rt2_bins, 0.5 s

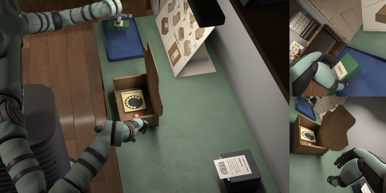R 484 -251 955, 13 12 -98, 75 64 18, 31, tips 12 17 104, 17 61 105, 4 61 105. L 517 457 880, 0 0 -100, -21 -98 0, 45, tips 12 -15 104, 18 -72 105, 3 -73 105. Base. Camera 363 -1068 2095, 12 65 -75, 98 -19 -1

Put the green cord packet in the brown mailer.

0 128 128 128 128 128 128 156 128 128 128 128 128 128 128 128 128 119 39 143 128 128 58 159 128 128 128 128 128 128 128 128 128 128 128 128
